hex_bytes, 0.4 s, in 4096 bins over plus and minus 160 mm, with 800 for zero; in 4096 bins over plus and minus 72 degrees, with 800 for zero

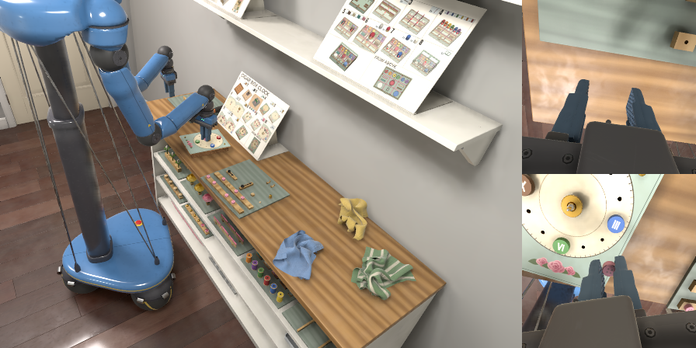R -166 968 1486, 0 100 -1, 87 0 -49, 15. L -409 957 1890, 4 100 6, 55 3 -83, 44. Base. Camera 1862, 6 61 79, 100 -10 0

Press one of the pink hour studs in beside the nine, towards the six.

AC048085A803805845FFF800800800800800800872800800800
